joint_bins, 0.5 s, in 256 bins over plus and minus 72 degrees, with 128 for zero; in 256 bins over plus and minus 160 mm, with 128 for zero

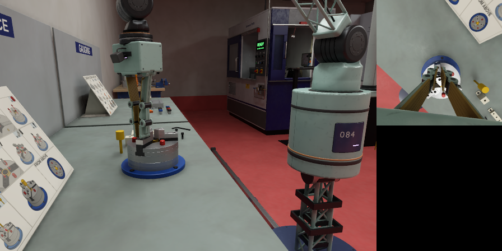R joints 75 45 98 0 38 -26, 241 -781 135, 0 0 -100, -75 -66 0, 12. Torso joints 219. Camera 977 -755 307, -96 15 -22, 15 99 -1

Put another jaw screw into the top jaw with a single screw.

128 128 128 128 129 128 39 128
